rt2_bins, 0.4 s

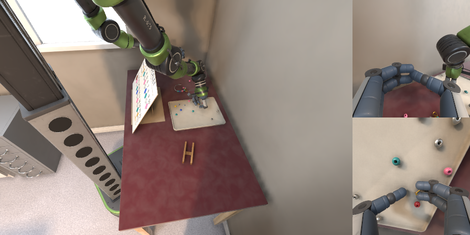R 523 -150 6, -1 -3 -100, 17 98 -3, 16, tips 0 -17 130, 12 16 130, -12 16 131. L 587 80 210, 60 -80 5, -78 -60 -20, 0, tips 0 5 129, 12 -4 130, -12 -4 130. Base. Camera -34 -595 732, 41 49 -77, 78 -62 2

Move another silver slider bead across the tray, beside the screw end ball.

0 128 128 140 128 128 128 222 128 128 128 128 122 126 128 128 128 128 128 128 128 128 128 255 128 128 128 128 128 128 128 128 128 128 128 128
